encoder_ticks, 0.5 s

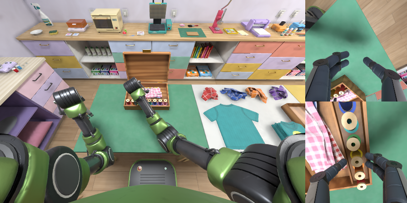R joints -38 30 90 -25 -89 -144, 569 107 884, -3 1 -100, -100 8 3, 43, tips 0 -31 145, 12 29 146, -12 29 147. L joints 24 9 139 -16 -110 -167, 414 403 962, 0 0 -100, 67 74 0, 33, tips 0 26 145, 12 -25 146, -12 -24 146. Torso joints 538. Base. Head 0 55. Camera 106 2 1533, 57 0 -82, 0 -100 0
1615,2389,3068,1766,1032,414,43,0,-31,145,12,29,146,-12,29,147,2324,2154,3626,1867,801,149,33,0,26,145,12,-25,146,-12,-24,146,538,0,0,2048,2047,2675

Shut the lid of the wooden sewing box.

1615,2441,3112,1764,944,373,43,0,-30,145,12,29,146,-12,30,147,2324,2154,3626,1867,801,149,33,0,26,145,12,-25,146,-12,-24,146,538,0,0,2048,2046,2674
